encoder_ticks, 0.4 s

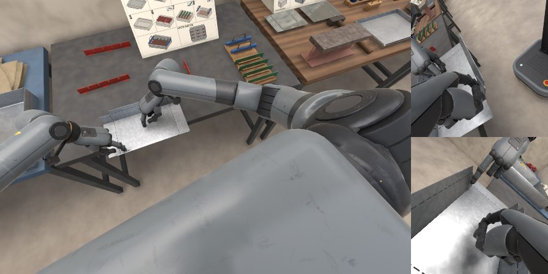R joints 32 31 -47 89 65 -63 -40, 535 -50 817, -1 -8 -100, 14 99 -8, 0, tips 35 77 94, 29 107 122, 6 40 65, -13 38 60. L joints 41 60 -63 107 82 -61 -47, 476 174 848, 1 25 -97, 8 97 25, 0, tips 35 -77 94, 30 -112 120, 6 -41 64, -13 -37 59. Torso joints 726. Base. Camera 98 -32 1458, 37 -21 -91, -50 -87 0
2417,2398,1514,3055,2782,1331,1592,0,35,77,94,29,107,122,6,40,65,-13,38,60,2512,2732,1336,3269,2982,1358,1517,0,35,-77,94,30,-112,120,6,-41,64,-13,-37,59,726,0,0,2048

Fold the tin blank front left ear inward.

2429,2382,1480,3024,2745,1320,1612,0,35,77,94,28,97,124,6,40,65,-13,37,60,2514,2729,1337,3259,2989,1354,1507,0,35,-77,94,30,-109,121,6,-41,64,-13,-38,59,725,0,0,2048
